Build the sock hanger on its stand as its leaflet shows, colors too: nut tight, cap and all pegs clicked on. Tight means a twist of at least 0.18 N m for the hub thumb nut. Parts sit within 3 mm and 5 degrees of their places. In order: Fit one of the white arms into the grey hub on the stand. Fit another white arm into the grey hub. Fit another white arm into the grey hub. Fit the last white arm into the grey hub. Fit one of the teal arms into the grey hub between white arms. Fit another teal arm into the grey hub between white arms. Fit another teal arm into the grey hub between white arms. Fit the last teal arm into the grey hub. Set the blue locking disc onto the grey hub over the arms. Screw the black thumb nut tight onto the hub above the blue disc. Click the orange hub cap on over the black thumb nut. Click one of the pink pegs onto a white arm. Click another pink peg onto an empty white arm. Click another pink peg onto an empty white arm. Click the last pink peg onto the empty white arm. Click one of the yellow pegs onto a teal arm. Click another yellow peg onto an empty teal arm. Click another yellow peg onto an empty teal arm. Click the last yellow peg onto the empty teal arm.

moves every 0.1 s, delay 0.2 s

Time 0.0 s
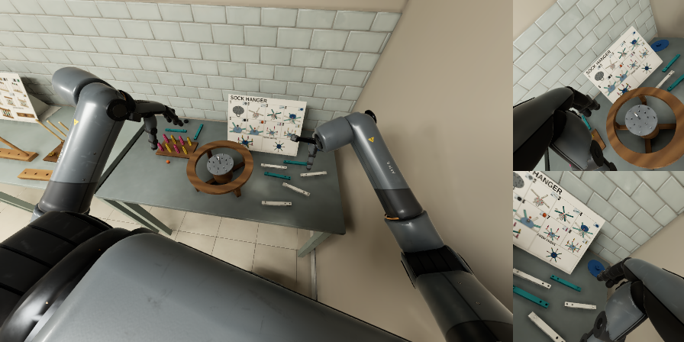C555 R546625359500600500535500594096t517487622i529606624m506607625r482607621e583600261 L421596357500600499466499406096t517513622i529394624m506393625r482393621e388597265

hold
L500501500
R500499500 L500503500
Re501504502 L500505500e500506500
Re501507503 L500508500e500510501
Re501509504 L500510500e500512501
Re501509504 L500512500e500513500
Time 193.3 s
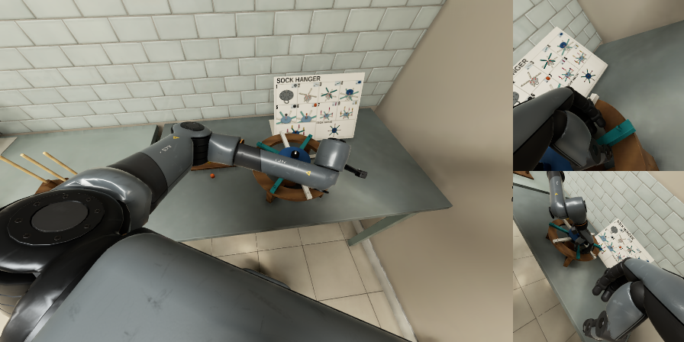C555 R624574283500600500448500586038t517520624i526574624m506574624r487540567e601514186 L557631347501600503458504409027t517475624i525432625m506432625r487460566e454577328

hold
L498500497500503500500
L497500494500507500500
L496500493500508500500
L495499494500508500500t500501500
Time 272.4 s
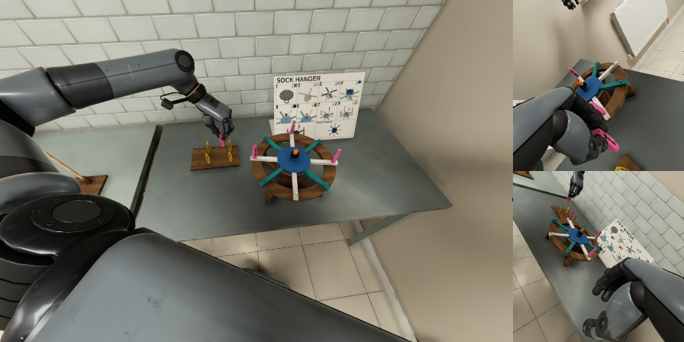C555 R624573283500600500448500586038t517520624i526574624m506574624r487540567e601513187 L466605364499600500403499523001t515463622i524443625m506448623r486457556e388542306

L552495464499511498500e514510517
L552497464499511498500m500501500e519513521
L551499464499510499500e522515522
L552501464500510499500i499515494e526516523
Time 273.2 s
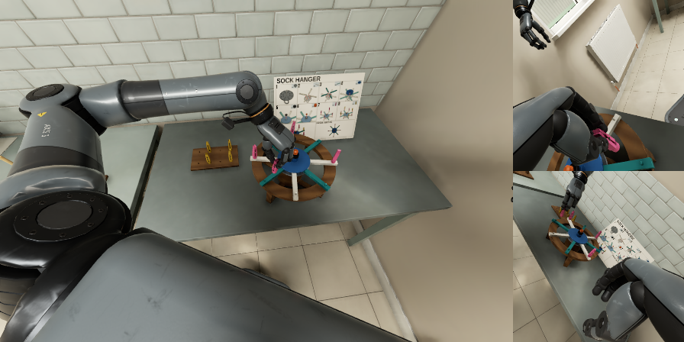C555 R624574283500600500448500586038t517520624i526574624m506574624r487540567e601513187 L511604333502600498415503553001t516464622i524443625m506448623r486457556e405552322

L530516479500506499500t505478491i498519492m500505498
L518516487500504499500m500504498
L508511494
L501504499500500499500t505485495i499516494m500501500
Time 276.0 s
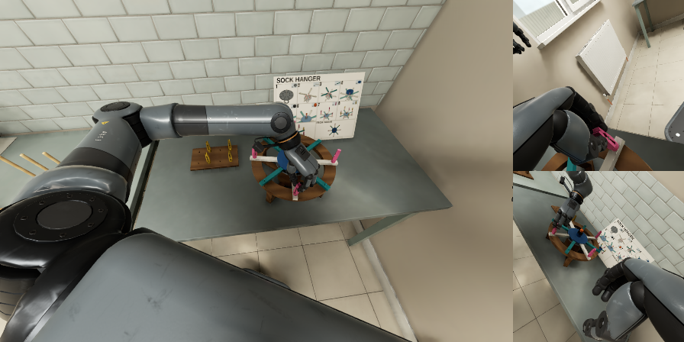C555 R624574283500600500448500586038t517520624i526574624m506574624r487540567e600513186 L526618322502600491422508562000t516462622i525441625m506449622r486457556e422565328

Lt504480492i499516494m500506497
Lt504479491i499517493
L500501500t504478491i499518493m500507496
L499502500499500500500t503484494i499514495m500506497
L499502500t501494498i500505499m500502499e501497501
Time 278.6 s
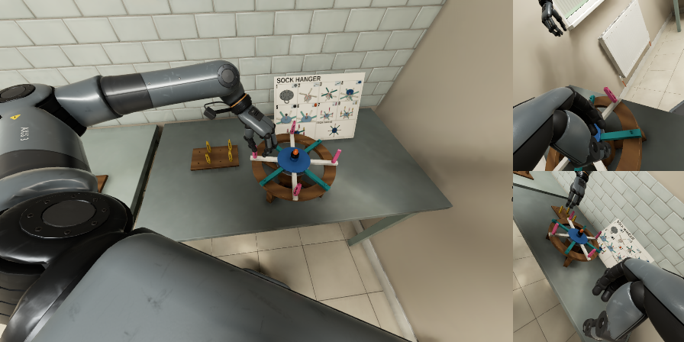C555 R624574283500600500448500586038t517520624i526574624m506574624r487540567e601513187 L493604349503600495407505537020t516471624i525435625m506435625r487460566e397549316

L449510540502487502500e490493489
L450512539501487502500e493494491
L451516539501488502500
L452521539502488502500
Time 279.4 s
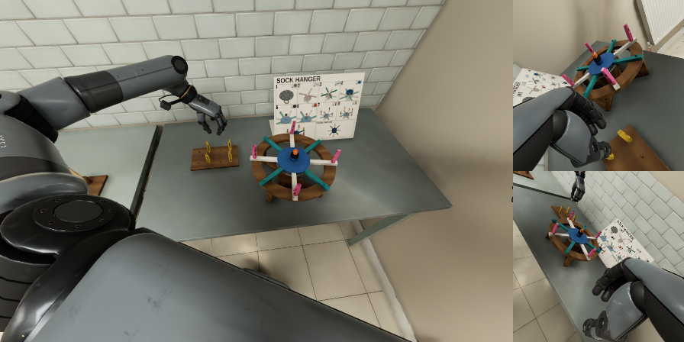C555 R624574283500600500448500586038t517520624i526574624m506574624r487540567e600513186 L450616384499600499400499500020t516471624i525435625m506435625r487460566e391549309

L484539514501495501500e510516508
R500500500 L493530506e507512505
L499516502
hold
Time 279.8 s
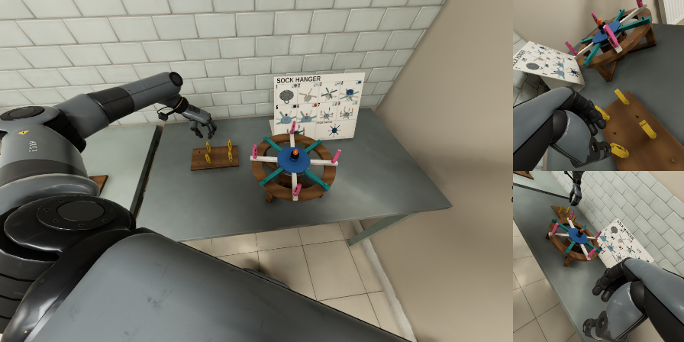C555 R624574283500600500448500586038t517520624i526574624m506574624r487540567e601513186 L437633393498600499401498489020t516471624i525435625m506435625r487460566e395557313

hold
hold
L500500500
hold
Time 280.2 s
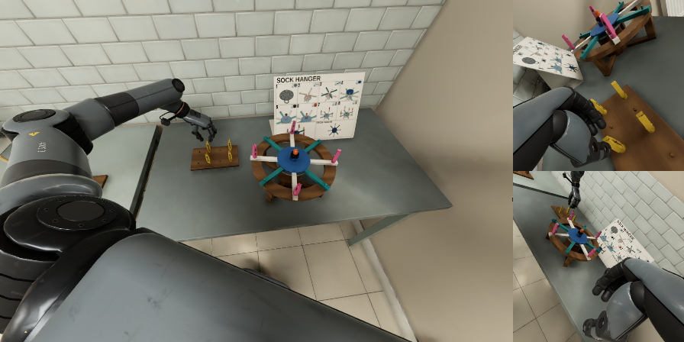C555 R624573283500600500448500586038t517520624i526574624m506574624r487540567e600513187 L437637394497600499401497488020t516471624i525435625m506435625r487460566e396559314

L501502500
L502506500
L502510499501499501500
L501513500
L500513500500500500500
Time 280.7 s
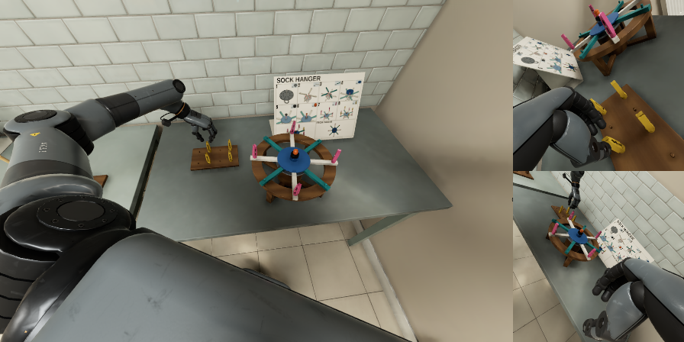C555 R624573283500600500448500586038t517520624i526574624m506574624r487540567e600513187 L437638394497600499401497488020t516471624i525435625m506435625r487460566e396560314

L500511500
L500508500t500494500i499506500m500505500
L500504500
L500502500t500494500i499507500m500505500
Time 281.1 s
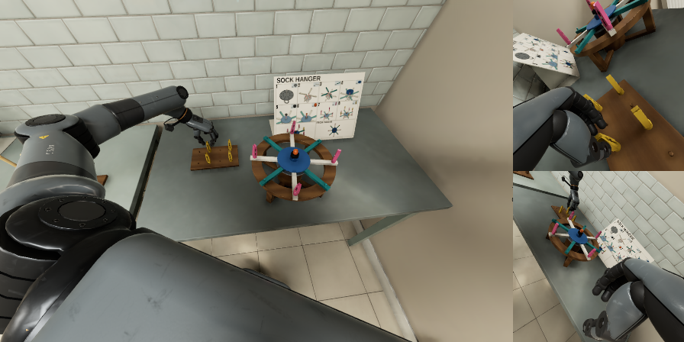C555 R624573283500600500448500586038t517520624i526574624m506574624r487540567e600513186 L437643394497600500401497488020t516471624i525435625m506435625r487460566e397562314

Lt500494500i499507500m500505500
Lt500499500i500502500m500505500
Lt501496498i500503498m500501499
Lt501491497i500504498m500501498r500500499
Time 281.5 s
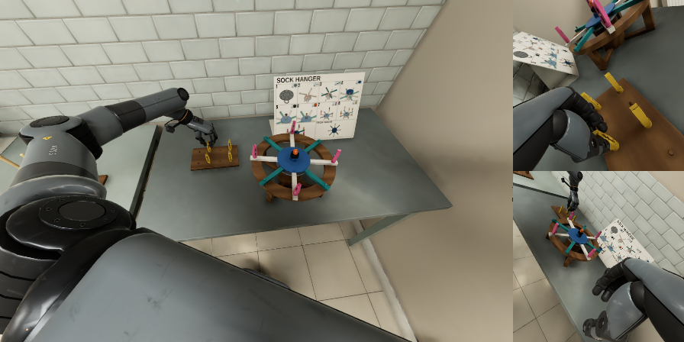C555 R624573283500600500448500586038t517520624i526574624m506574624r487540567e600513187 L437645394497600500401497488008t516466625i524442626m506441625r487460566e398563315

Lt502486496i500506498m500503498r500500497
Lm500504498
Li499507498m500505498r500500497
Lr500500497
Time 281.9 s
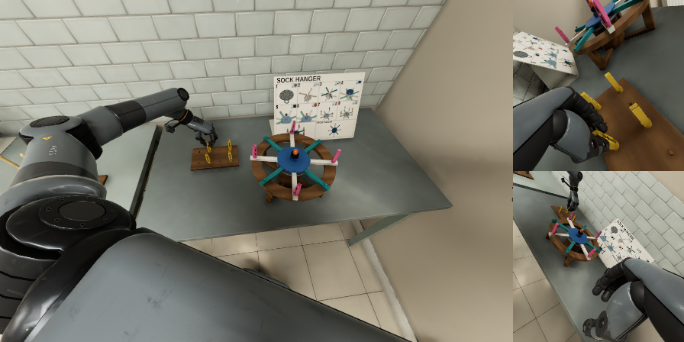C555 R624573283500600500448500586038t517520624i526574624m506574624r487540567e601513186 L437645394497600500401497488006t516465624i524442625m506441624r487460565e398563314

L500499500t502483494i499511496m500508497r500500497
L500496500t503475489i499515494m500512494r500500497
L500493500t503474489r500500497
L500489500i499515494m500512494
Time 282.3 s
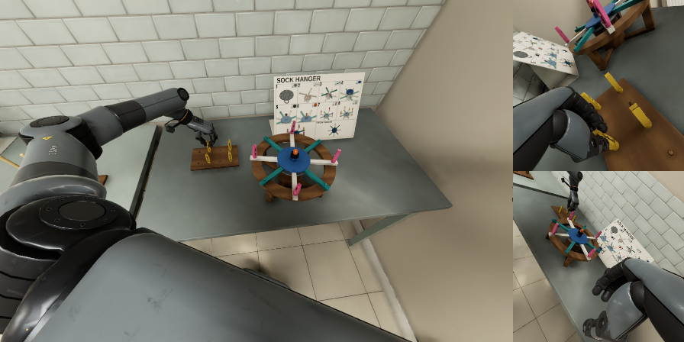C555 R624573283500600500448500586038t517520624i526574624m506574624r487540567e600513186 L437645394497600500401497488006t516464624i524442625m506442624r487460561e398563314

L500484499i499510496m500513494r500499498
L500479499t501483494i499506498m500510496
L504472499500499500500t501484494r500499499
L510462499500498500500m500510495r500499499e493478496
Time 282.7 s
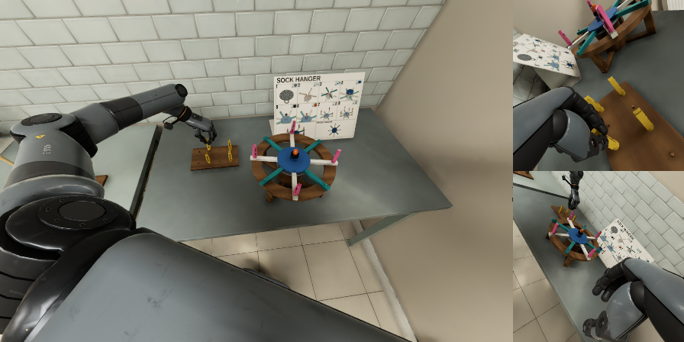C555 R624573283500600500448500586038t517520624i526574624m506574624r487540567e600513186 L437640394497600500401497488001t517461623i524446624m506442624r487459558e396561314

L521456499500496499500r500499499
L534457497500493499500
L545463496500490499500
L552469496500488498500t501483494i499507497m500511495r500499500
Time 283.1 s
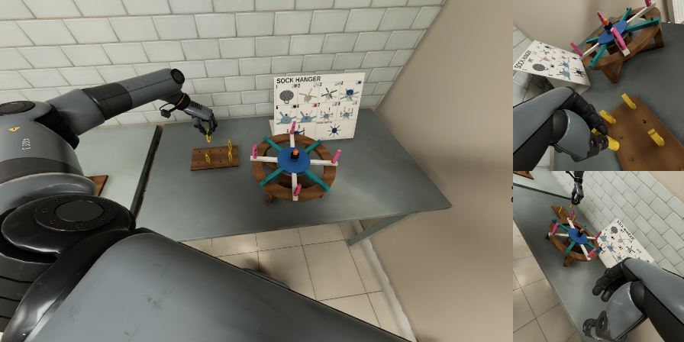C555 R624574283500600500448500586038t517520624i526574624m506574624r487540567e601513186 L442625394497600500401497484001t517461623i524446624m506441625r487458557e393553312

L557477495500488498500t501481492i499509496m500512494
L559484495500487498500t502478491i499510496m500513493
L561489495500487497500t502477490m500514493e513500514
L561493496501487497500e518502516
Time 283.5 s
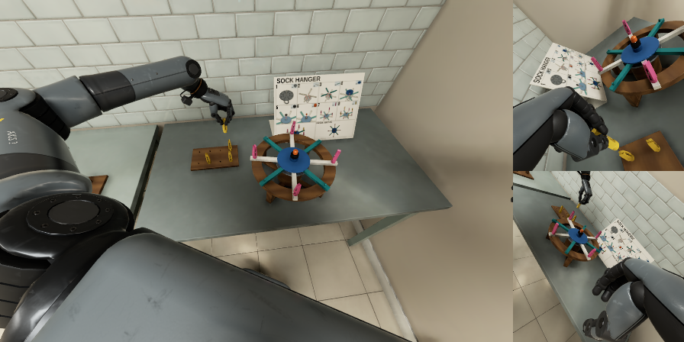C555 R624574283500600500448500586038t517520624i526574624m506574624r487540567e601513187 L464611392499600500405499468001t517462623i524446624m506441625r486457556e394548313

L559498496501487498500
L554503495501488498500
L544507496501490498500
L530512498501493499500
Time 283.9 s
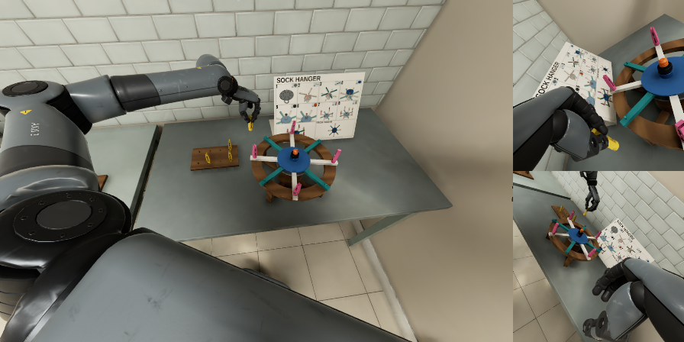C555 R624573283500600500448500586038t517520624i526574624m506574624r487540567e600513186 L490607390502600501413502450001t517461623i524446624m506442624r486457557e402549320

L517511499501496500500
Lt500480492i499508497m500513494
L500501500t500485494i500506498m500511495
hold
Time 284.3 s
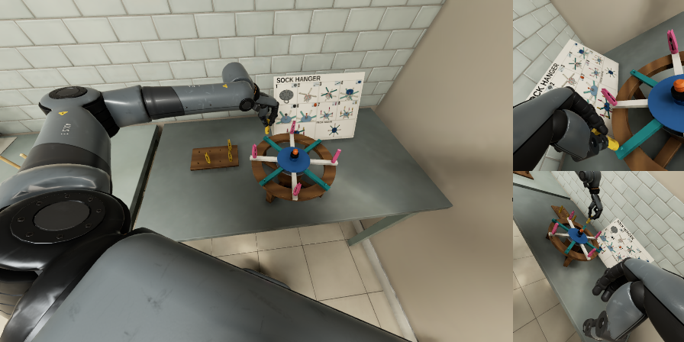C555 R624573283500600500448500586038t517520624i526574624m506574624r487540567e600513186 L505611389503600502419504441001t517461623i524446624m506442624r486457557e409554324

Lt500485494
L499503499502499500500
L498508495504499500500
L499509494504500500500
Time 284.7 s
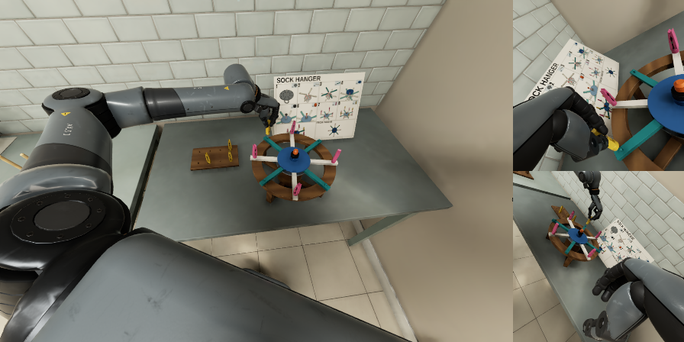C555 R624573283500600500448500586038t517520624i526574624m506574624r487540567e601513187 L505612389503600502419504441001t517462623i524446624m506441625r486457557e409555324

L500507498
L501506501
L501506502
L501506502
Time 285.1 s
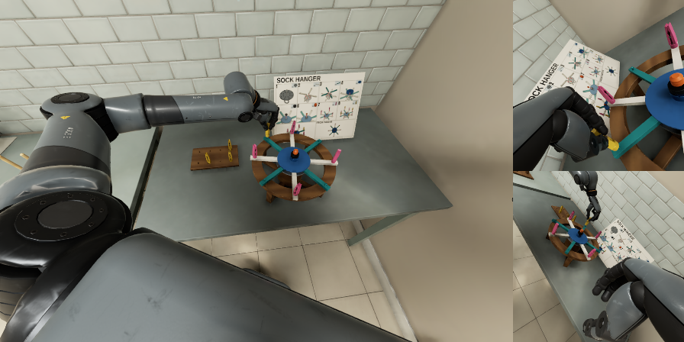C555 R624573283500600500448500586038t517520624i526574624m506574624r487540567e601513187 L505615388503600507420507441001t517462623i524446624m506441625r486457557e408557323

L500505501
L499506500t499483494m500512494
L499509499t500481492i500507497m500513493
L499513499t500479491i499509496m500514492
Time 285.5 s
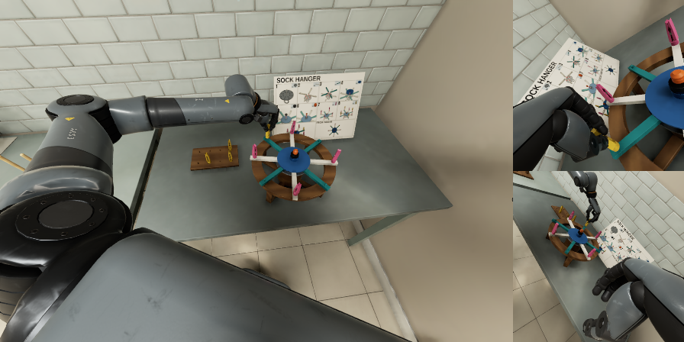C555 R624573283500600500448500586038t517520624i526574624m506574624r487540567e600513187 L505617388503600507420507441001t517462623i524446624m506441625r486457557e408558324

L498516499t501477490m500515492
L497517499t501478491
hold
L498510500
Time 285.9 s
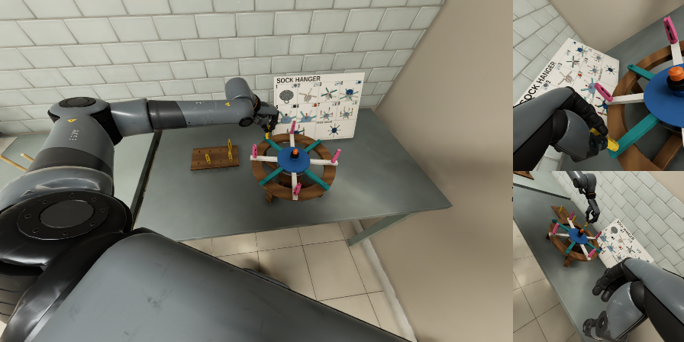C554 R624573283500600500448500586038t517520624i526574624m506574624r487540567e601513187 L505619389503600508420508441000t516461623i524447624m506441624r486457557e408559324

L499504500
L499500500
L499497500
L499495500
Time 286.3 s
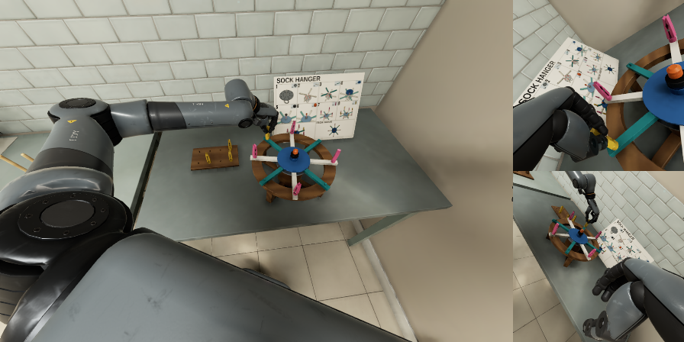C555 R624573283500600500448500586038t517520624i526574624m506574624r487540567e601513187 L505619388503600508420507441000t516461623i524447624m506441624r486457557e408559324

hold
hold
hold
hold
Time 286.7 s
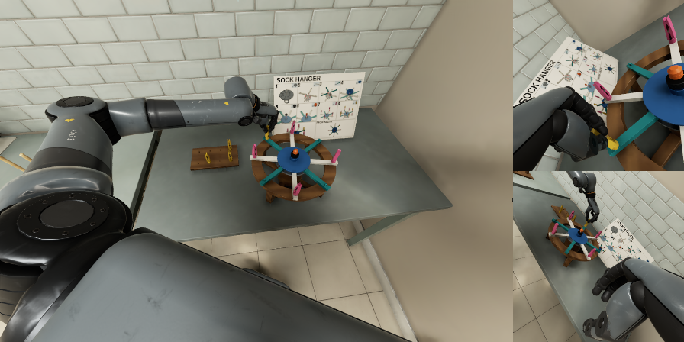C555 R624573283500600500448500586038t517520624i526574624m506574624r487540567e600513186 L505618388503600507420506441000t516461623i524447624m506441624r486457557e408558323

L500501500501500501500
L501503499502500502500t500484494i500506498m500512494
Lt500494498i500502499m500504498
Lt500501500i500499500m500499500
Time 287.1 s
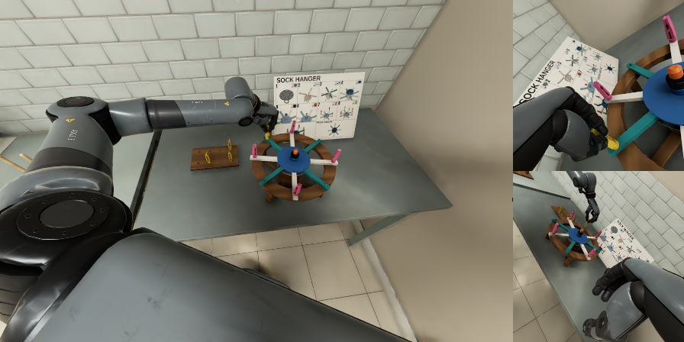C555 R624573283500600500448500586038t517520624i526574624m506574624r487540567e600513186 L505618388502600508420506441000t516461623i524447624m506441624r486457557e408558323

Lt500501500i500499500m500499500
Lt500502500i500498500m500499500
Lt500502500i500498500m500498500
Lt500506500i501492500m500495500r500501502
Lt500508500i501488500m500492499r500501505
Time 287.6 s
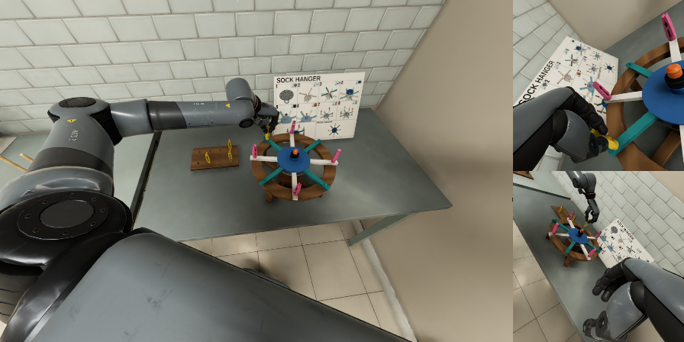C555 R624573283500600500448500586038t517520624i526574624m506574624r487540567e600513186 L505618388501600509420506441005t516464623i524445624m506438625r486457557e408559323

Lm500496500r500501505
Lt501504500i500496500m500500501r500501505
L500499500t501501501i500500501m500502501r500502506
L500490500t501497500i500499501m500500499e500493501
